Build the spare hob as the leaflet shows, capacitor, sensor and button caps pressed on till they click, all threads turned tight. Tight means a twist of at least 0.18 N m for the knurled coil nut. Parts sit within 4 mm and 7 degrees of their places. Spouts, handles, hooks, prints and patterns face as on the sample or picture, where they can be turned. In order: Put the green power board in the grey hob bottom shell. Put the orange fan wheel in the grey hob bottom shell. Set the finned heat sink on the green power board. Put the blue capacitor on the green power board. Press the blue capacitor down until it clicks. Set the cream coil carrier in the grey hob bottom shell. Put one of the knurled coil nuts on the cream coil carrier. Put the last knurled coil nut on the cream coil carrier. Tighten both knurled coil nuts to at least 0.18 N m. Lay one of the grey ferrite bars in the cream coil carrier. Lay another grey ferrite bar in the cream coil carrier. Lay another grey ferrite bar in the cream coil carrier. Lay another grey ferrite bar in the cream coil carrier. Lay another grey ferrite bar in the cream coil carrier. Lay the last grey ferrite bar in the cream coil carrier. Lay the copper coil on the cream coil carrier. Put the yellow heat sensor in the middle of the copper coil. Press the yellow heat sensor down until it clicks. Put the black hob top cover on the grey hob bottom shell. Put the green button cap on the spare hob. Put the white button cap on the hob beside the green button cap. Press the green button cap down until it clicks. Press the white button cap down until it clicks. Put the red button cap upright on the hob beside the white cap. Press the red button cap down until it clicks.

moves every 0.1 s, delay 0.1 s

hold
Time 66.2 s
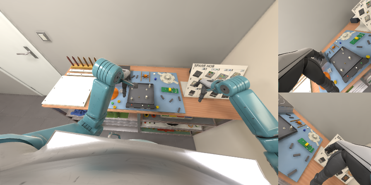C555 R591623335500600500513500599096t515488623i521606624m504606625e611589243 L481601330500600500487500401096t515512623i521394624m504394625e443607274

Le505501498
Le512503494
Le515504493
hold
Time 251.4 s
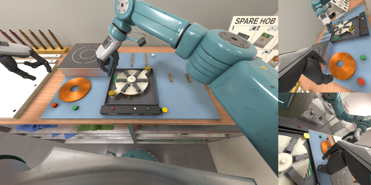C555 R465573334489598516416500445012t515528625i515566625m507544574e540534295 L402565317500600501433500426024t515481625i515426625m506456574e363549241

B494527536
B497513518
hold
hold
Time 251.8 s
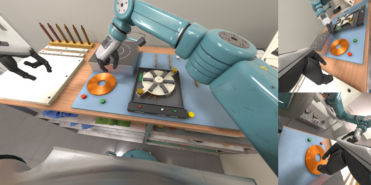C555 R465573334490598516416501445012t515528625i515566625m507544574e541534296 L403565318500600501433501426024t515481625i515426625m506456574e364549242

hold
hold
hold
hold
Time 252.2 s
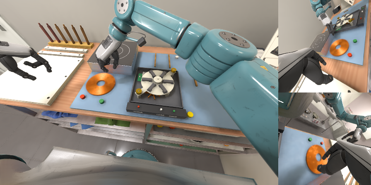C555 R465573334490598516416500445012t515528625i515566625m507544574e540534296 L402565317500600501433500426024t515481625i515426625m506456574e363549242

R500500500500503500500i500501500 L504503503500498499500
R500501499499506500500t500494500i500507500 L509506507499494499500
R501503499498511499500t500492500i500508500e513494502 L518509513498490498500
R501504498497515499500i500507500 L524511517497486496500
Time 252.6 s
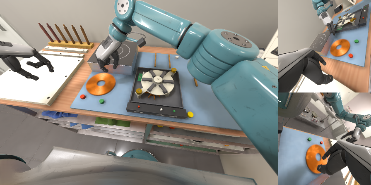C555 R465573334490598516414500449014t515527625i515567625m507544574e542534296 L404566319501600500436500423024t515481625i515426625m506456574e363548242

R501503498497518499500 L528510520497483495500
R501503498497518499500 L528510520498482495500
R501503498497518499500 L525514519498483495500
R501503498497519499500 L521520516499483495500
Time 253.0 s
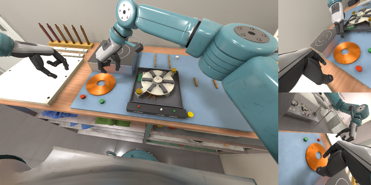C555 R466574333496599514404500471024t515520625i515574625m507544574e548532297 L415570327507600496455500411024t515481625i515426625m506456574e363542249

R502503498497519500500 L518526513499483495500
R502502498497519500500 L515528510499484495500
R502501497497519500500 L511523507499487496500
R502501497497518500500 L506516504500491497500
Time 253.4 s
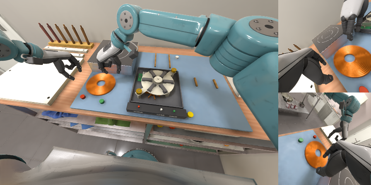C555 R467576332500600510400500499024t515520625i515574625m507544574e554529297 L424580332515599497478500402024t515481625i515426625m506456574e364538255

R502501497497518500500e508495499 L502507502
R502502497497519500500e507500500
R501501498497519501500 L500500500
R502502498497519501500
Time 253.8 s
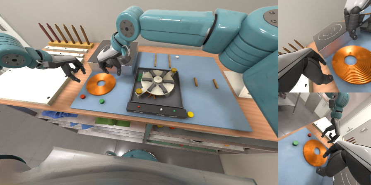C555 R467576330502600505403500526024t515520625i515574625m507544574e557526297 L425584334517598498486500401024t515481625i515426625m506456574e364538256

R502502498497519502500 L500500500
R501503498497519502500
R501503499497518502500
R501504499497518501500
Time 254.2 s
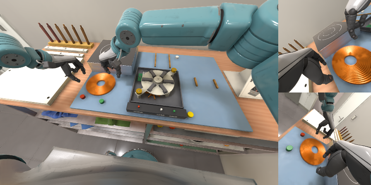C555 R468577330500600501414500551024t515520625i515574625m507544574e558522296 L426584334517598498486500401024t515481625i515426625m506456574e364538256

R502503499498519501500e499501500
R501503498498519502500e500509502
R501504499498519503500e501510502
R501505499498519503500e499510502
